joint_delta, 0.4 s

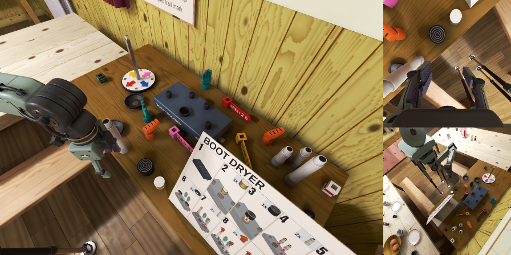R joints -75 109 70 128 -117 -93 -18, 566 34 158, -1 -1 -100, -63 -78 1, 70. Torso joints 602. Base. Camera 598 -282 647, 39 41 -82, 74 -67 2

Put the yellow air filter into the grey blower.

R696468610422595534525500
